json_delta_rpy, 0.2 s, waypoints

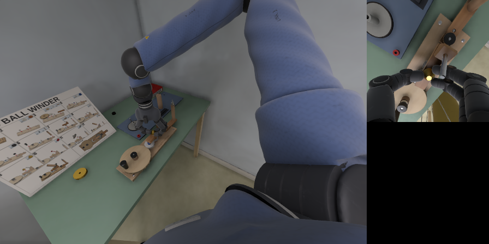R 573 -87 81, -1 1 -100, -46 -89 0, 14, tips 0 -19 158, 15 18 160, -15 18 160. Base. Camera 129 -41 577, 63 -32 -70, -45 -89 0

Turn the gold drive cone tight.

{"arm": {"position": {"x": 1.5, "y": -0.2, "z": -0.3}, "rotation": {"roll": 0.0, "pitch": 0.1, "yaw": -23.5}, "grip": 0.00, "thumb": {"thumb_x": 0.0, "thumb_y": 8.0, "thumb_z": -5.0}, "index": {"index_x": 0.0, "index_y": -6.0, "index_z": -4.0}, "middle": {"middle_x": 0.0, "middle_y": -7.4, "middle_z": -3.8}}}
